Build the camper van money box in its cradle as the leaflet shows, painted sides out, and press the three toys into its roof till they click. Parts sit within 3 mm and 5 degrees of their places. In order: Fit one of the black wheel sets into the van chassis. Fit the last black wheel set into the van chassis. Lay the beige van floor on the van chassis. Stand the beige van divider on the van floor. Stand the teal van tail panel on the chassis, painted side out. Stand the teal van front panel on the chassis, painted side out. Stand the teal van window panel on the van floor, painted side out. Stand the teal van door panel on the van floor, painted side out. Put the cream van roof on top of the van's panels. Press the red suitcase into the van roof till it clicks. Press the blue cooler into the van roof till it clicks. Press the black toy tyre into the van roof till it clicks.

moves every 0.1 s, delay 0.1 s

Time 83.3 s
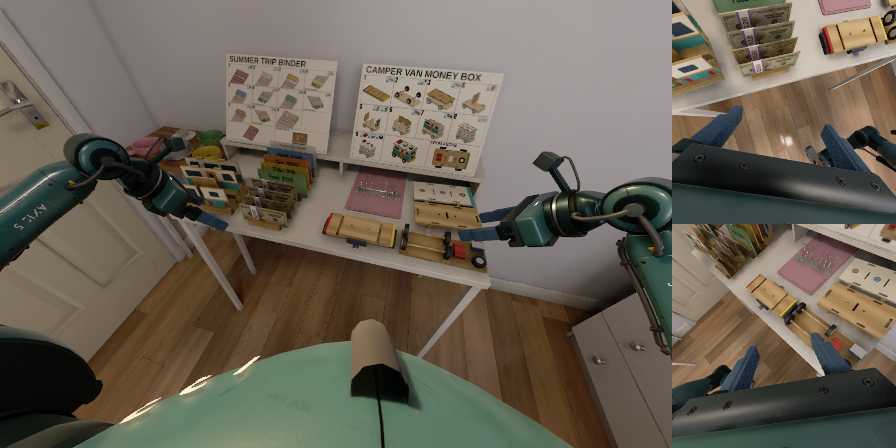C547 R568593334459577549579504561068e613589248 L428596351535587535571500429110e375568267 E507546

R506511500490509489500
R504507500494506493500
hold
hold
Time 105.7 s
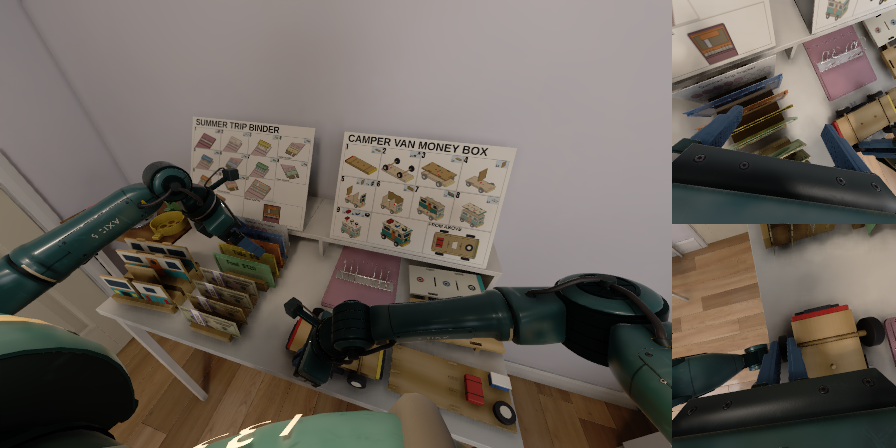C539 R479636304453587514528500596013e577566288 L449599360540587529558500419110e383571285 E516539

hold
hold
hold
hold
R506485498
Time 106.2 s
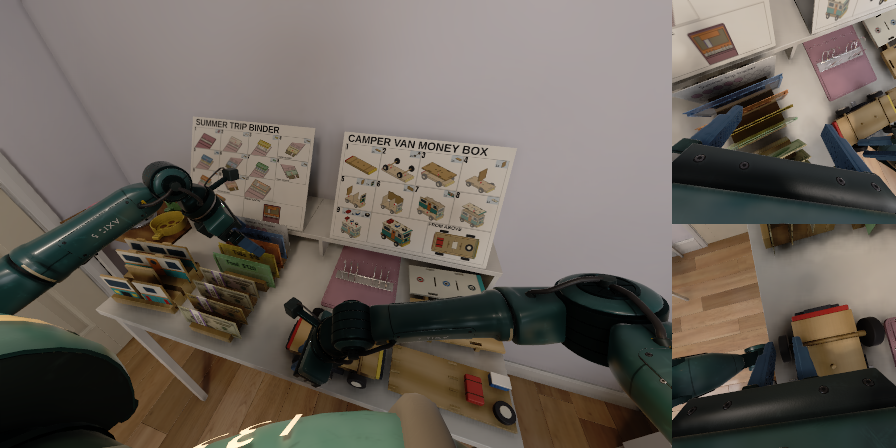C539 R479636304453587514528500596025e577566288 L449599360540587529558500419110e383571285 E516539

R514473497500500500508
R527478501
R538489507500499500516
R545498511500498501500
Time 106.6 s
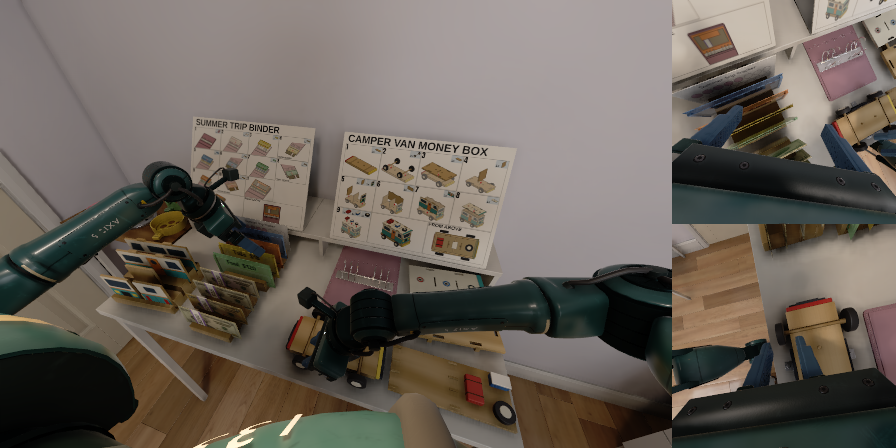C539 R491628305453587514528499596042e588560286 L449599360541587529558500419110e383571285 E516539

R548502512500498501512e538489481
R549503512e535488480
R548503513500499501511e531490479
R549504513
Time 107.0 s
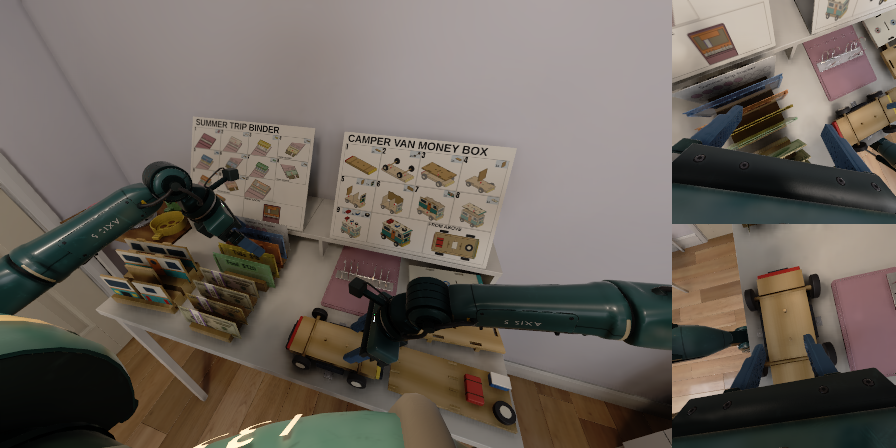C539 R515629311451586513525500597063e604555277 L449599360541587529558500419110e383571285 E516539

R549503513500499501511
R550504513500498500500
R549504513500498500512
R549504513500498501500
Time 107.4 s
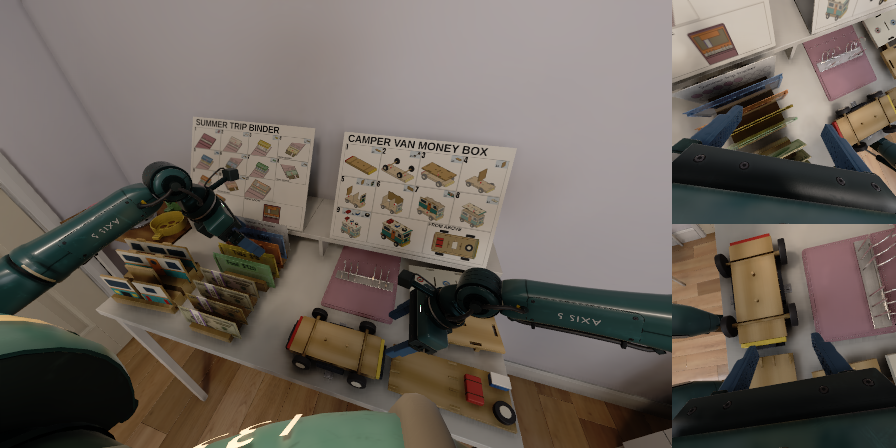C539 R534630316451586512524500597082e615554266 L449599360541587529558500419110e383571285 E516539

R549503512500498501512
R549503513
R548504513501499500511
R549504513501498500500
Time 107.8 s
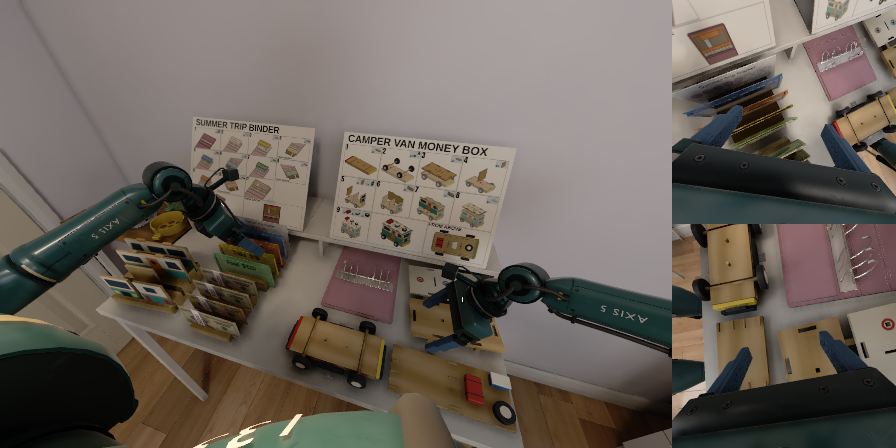C539 R555632322449585511522500598103e621556257 L449599359541587529558500419110e383571285 E516539

R546503511500498501504
R534502509
R521502505
R510501503
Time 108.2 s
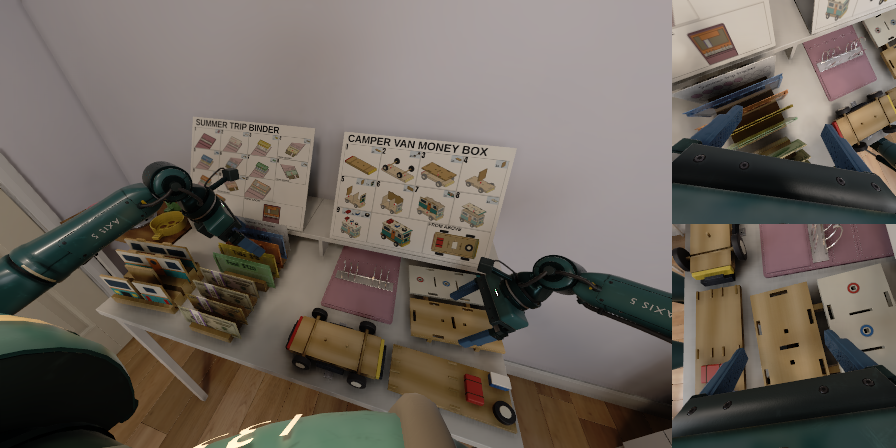C539 R571633325448585510520500598107e623558254 L449599359540587529558500419110e383571285 E516539

hold
hold
hold
hold
R497510501500500499500e497501505
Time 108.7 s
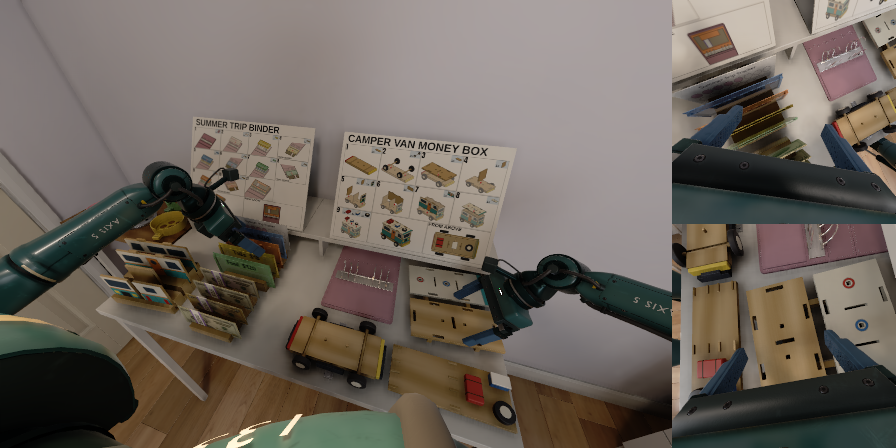C539 R571633326448585510520500598107e623558254 L449599360540587529558500419110e383571285 E516539

R495520502500500498500e494505509
R494521502
R494517501
R497509501
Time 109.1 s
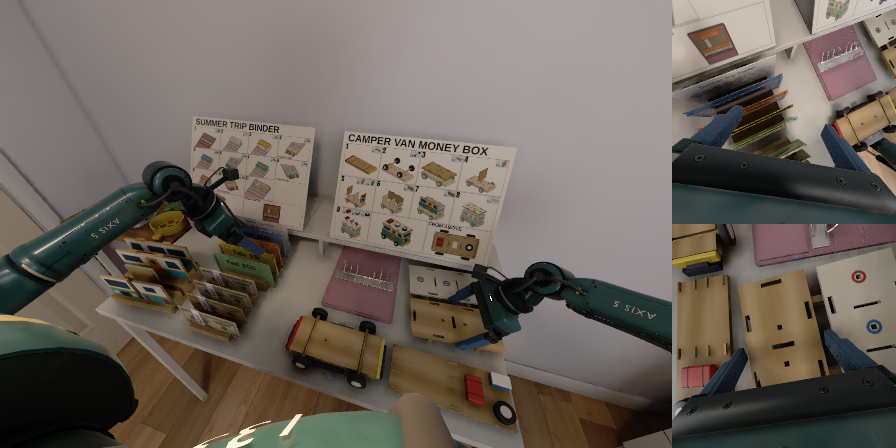C539 R569641326450586510520500598107e620560257 L449599359540587529558500419110e383571285 E516539

R499503500
hold
R500500500500500500460
R500500500500500500460
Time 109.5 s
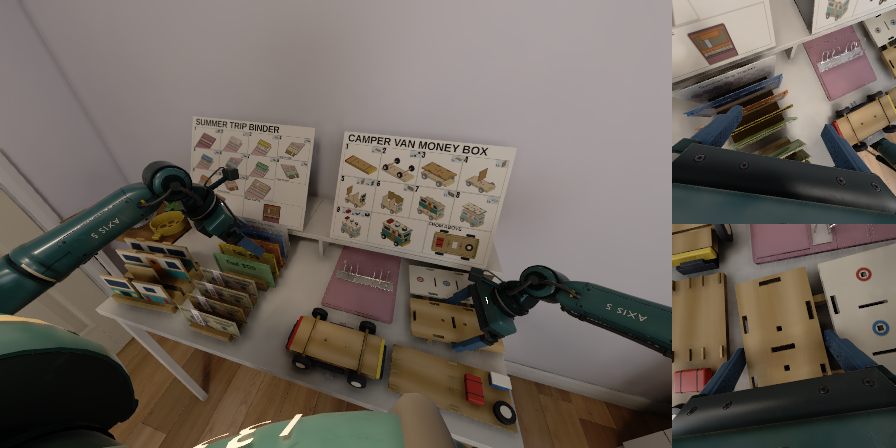C539 R569642326450586510520500598105e620561257 L449599360540587529558500419110e383571285 E516539

R500500500500500500460
R500500500500500500490
R500500500500500500490
R500500500500500500490
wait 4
R500493500
R497486499
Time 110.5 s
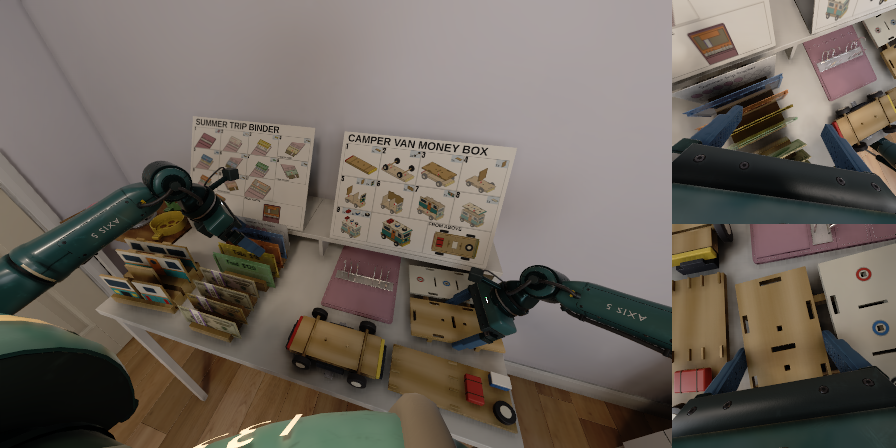C539 R569641326450586510520500598100e620560257 L449599359540587529558500419110e383571285 E516539

R483482497
R467484494500501500500
R456487492
R451490491500501501500
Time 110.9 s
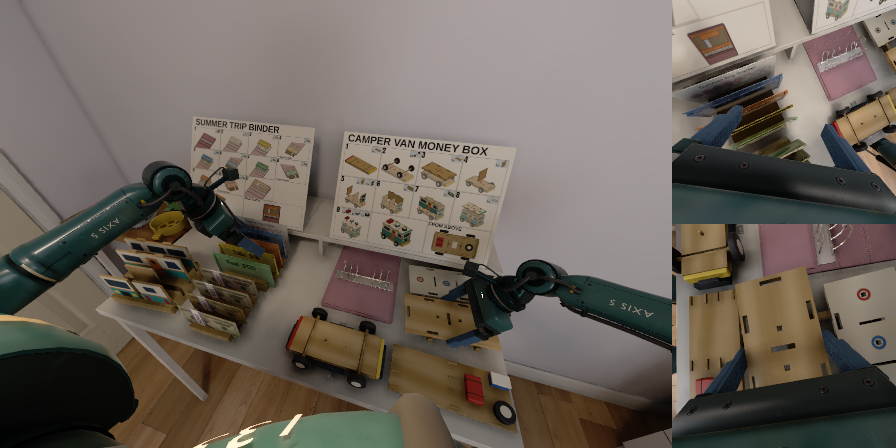C539 R559635325450586511521500598100e620557259 L449599359540587529558500419110e383571285 E516539

R449492491500502501500e489493518
R448493491500502501500e486492521
R448493491500502501500
R450493491500502500500
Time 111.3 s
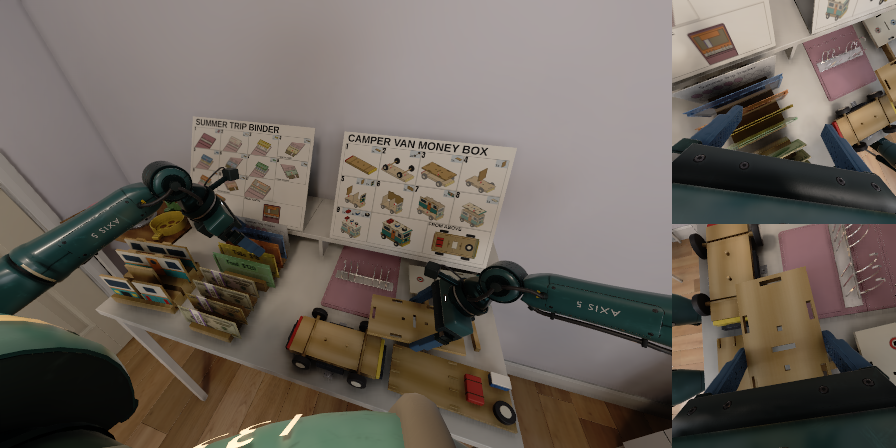C539 R534631320449585512524500597100e614554268 L449599360540587529558500419110e383571285 E516539

R450493491500502500500
R450493491
R450492491500502501500
R450493491500502501500
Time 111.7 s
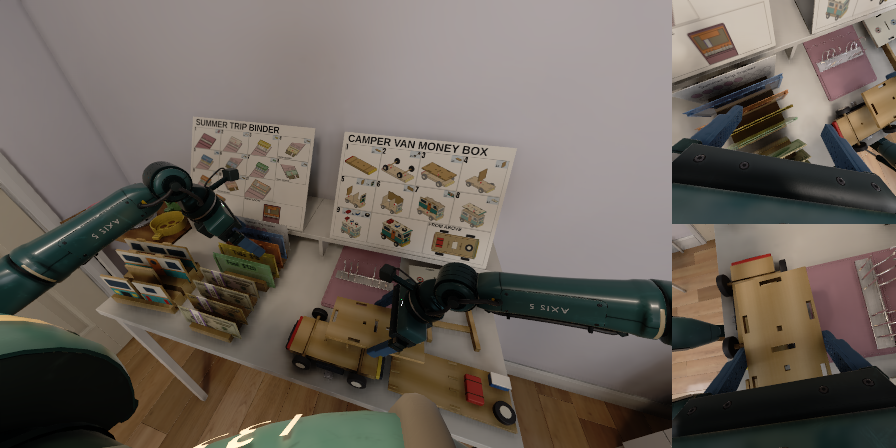C539 R511628316450585514526500596100e603554278 L449599359540587529558500419110e383571285 E516539

R460502492500502500500
R472510495e477508513
R485512497e486507507
R495511499
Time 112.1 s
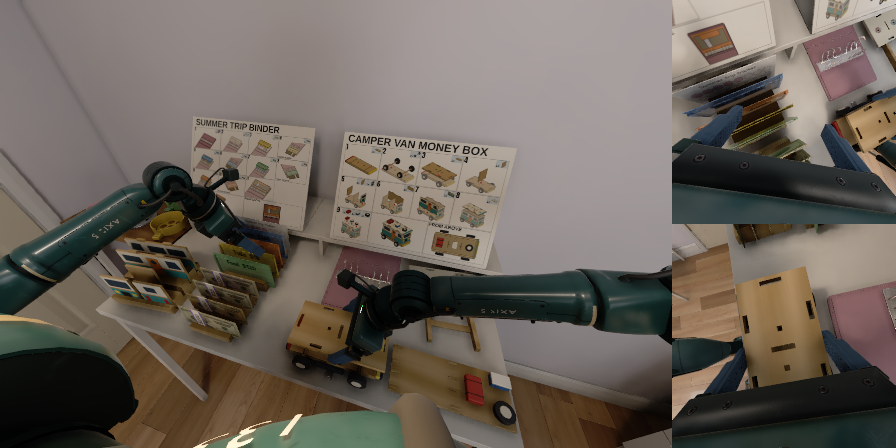C539 R498630313450585515528500596100e593556284 L449599359540587529558500419110e383571285 E516539

R500507500
hold
hold
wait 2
R500501500
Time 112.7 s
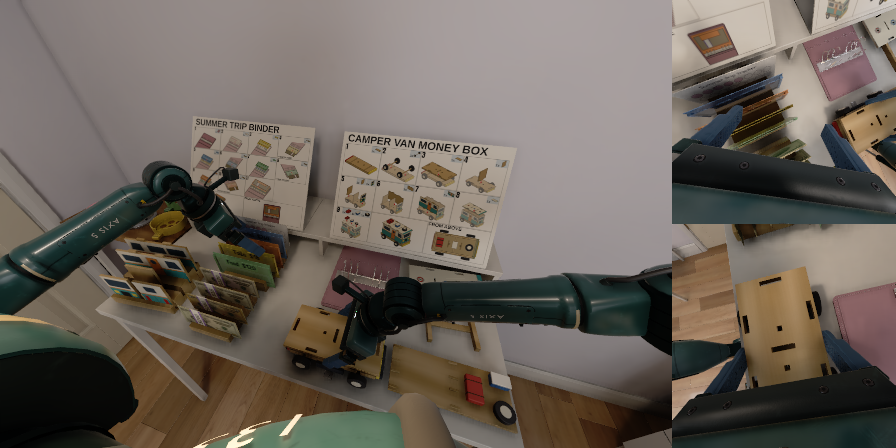C539 R498632313450585515528500596100e593558284 L449599360540587529558500419110e383571285 E516539

R501503500
R501505500
R501506500
R500506499499500499500
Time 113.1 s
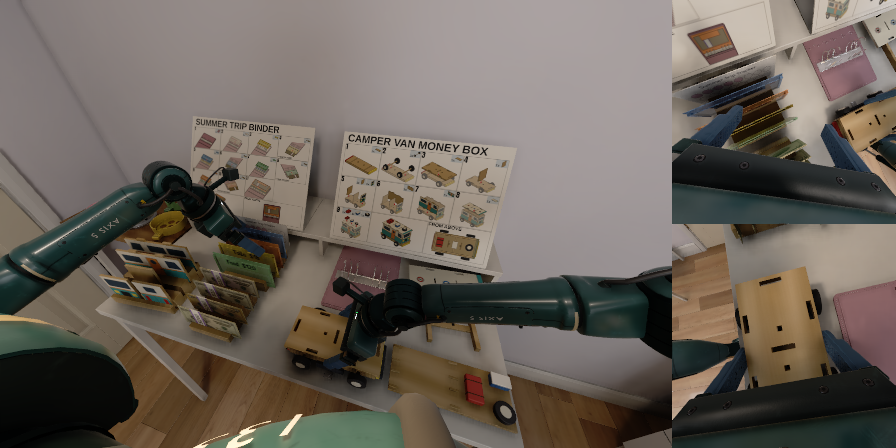C539 R498634313450585515528500596100e593559284 L449599359540587529558500419110e383571285 E516539

R500505500
R501505500
R501506500
R501506500
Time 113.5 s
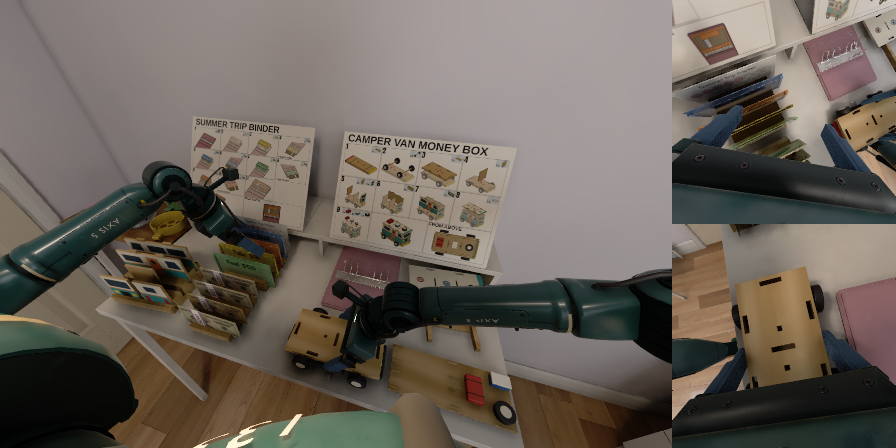C539 R499637313451586514528500596100e592560284 L449599359540587529558500419110e383571285 E516539

R500505500
R501506500
R501506500
R501505500
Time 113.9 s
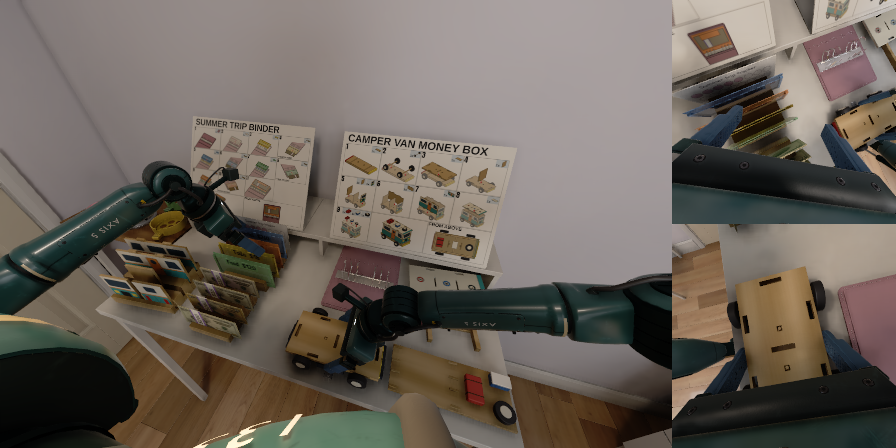C539 R498639314451586515528500596100e591561284 L449599360540587529558500419110e383571285 E516539

R500500500500500500500
hold
hold
hold
hold
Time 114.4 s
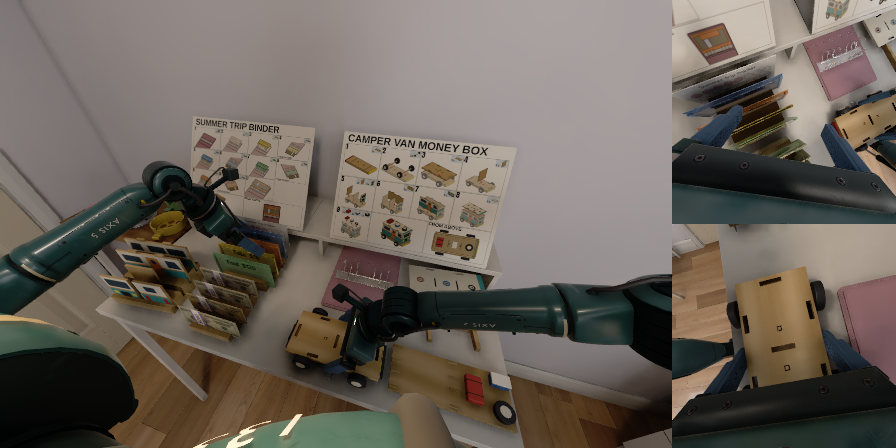C539 R498639314451586515528500596100e591561284 L449599359540587529558500419110e383571285 E516539

hold
R501500500499500500510
hold
hold
hold
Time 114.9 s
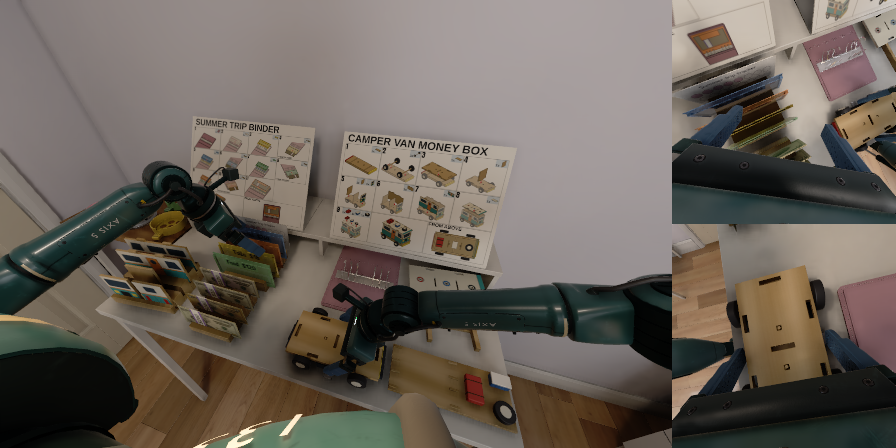C539 R499639313451586514528500596110e591561284 L449599360540587529558500419110e383571285 E516539

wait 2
R506486498 L492500500500492500494
R515472496500501500500 L483501500499484501489
R527470497500505500500 L480500499499482501500
R537474501500510500500 L480501499499481501492
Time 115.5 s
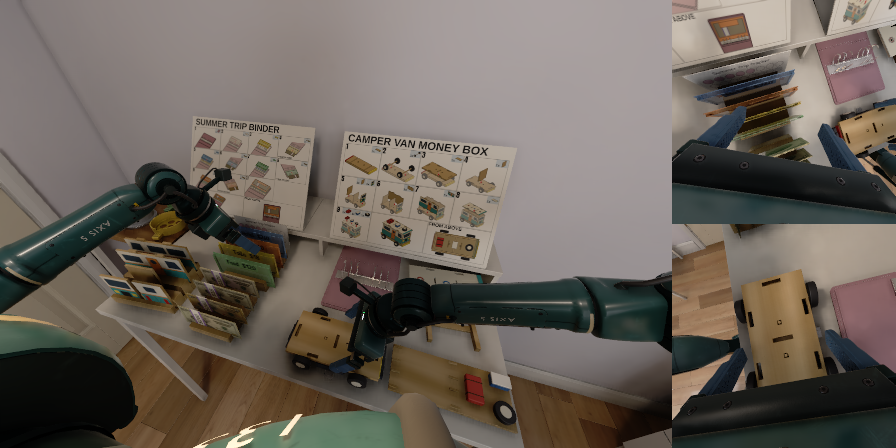C539 R506630313451586516531500595110e599555281 L443599359534587535572500431099e380567281 E516539

R543479503500513500500 L480501500499481501500
R546481504500515500500e533484473 L480501500499481501494
R548481505499515500500e531483471 L479501499499481501500e494490492
R548481505499515500500e528486469 L479501499499481501495
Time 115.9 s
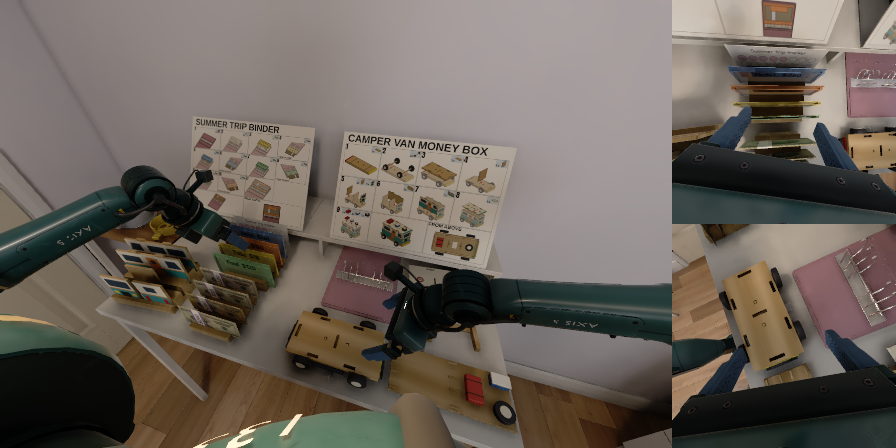C539 R525621314456586526551500586110e614549269 L434600359522588542589499455087e376561277 E516539

R548482504500515500500e526487467 L479501499499481501500
R547482504500515499500 L480500499499482501494
R549481505499515499500 L480501498499482501500
R549481505499515500500 L479501498499481501495
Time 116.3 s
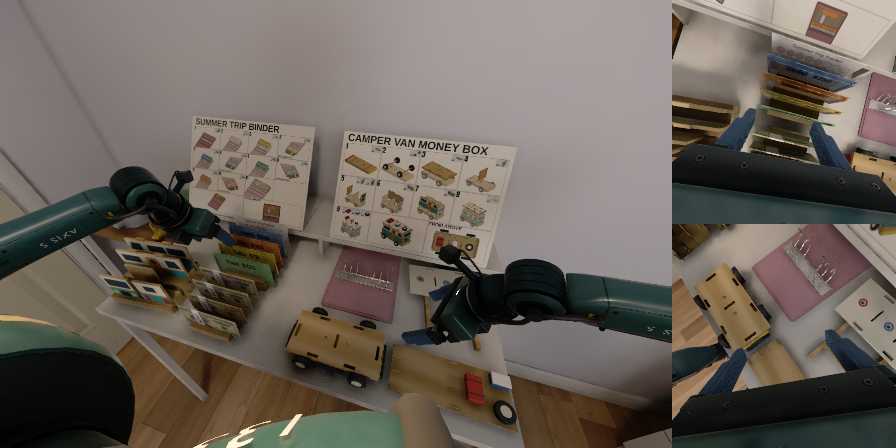C539 R547612317463586535569500572110e625543253 L425600359509589545598499482076e374557275 E516539

R548482504500515500500 L480501498498481501500
R548482504500515500500e513490467 L480501498498482500494e500498499
R549481504500515500500 L479501498499482500500e501504498
R549481504499515499500 L480501497499481500494
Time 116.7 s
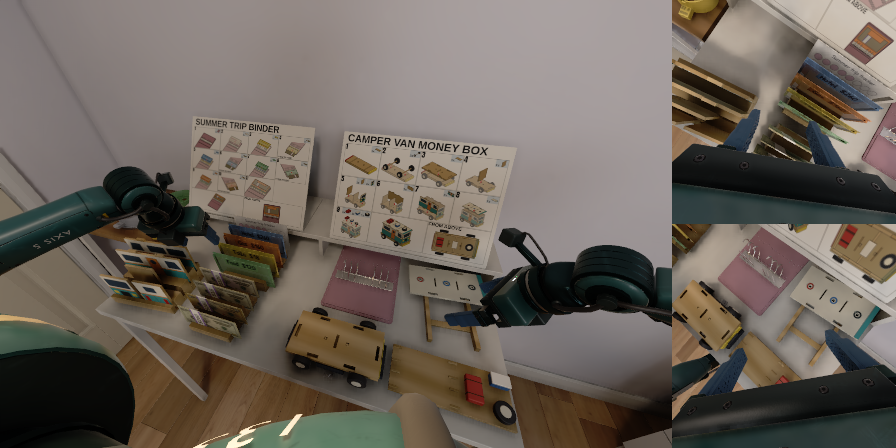C539 R571603318473586543586501552110e631540238 L415601358495590543599499514061e374558273 E516539

R548482504499515499500 L480501497499481501500
R545483504500514500500 L480501497498482501495
R528490502500509500500 L480501497498482500500
L480500497499481500494
